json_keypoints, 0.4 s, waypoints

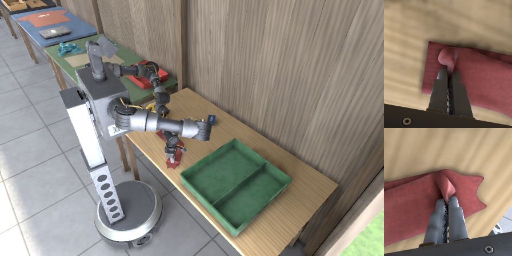R 311 -254 25, 0 0 -100, -69 -72 0, 4. L 391 40 26, -1 -1 -100, 22 -98 1, 4. Base. Camera -177 -1219 1252, 41 63 -66, 84 -54 1
{"right": {"points": [311.6, -254.0, 145.1, 319.6, -245.8, 25.1, 303.1, -263.1, 25.1]}, "left": {"points": [391.5, 40.5, 145.7, 393.5, 28.0, 25.8, 388.3, 51.3, 25.7]}, "base": [0.0, 0.0, 0.000]}

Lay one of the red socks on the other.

{"right": {"points": [310.7, -254.0, 144.9, 327.7, -236.4, 24.8, 293.3, -272.6, 25.0]}, "left": {"points": [391.4, 40.4, 145.6, 396.3, 15.2, 25.8, 385.4, 63.9, 25.5]}, "base": [-0.1, 0.0, 0.000]}
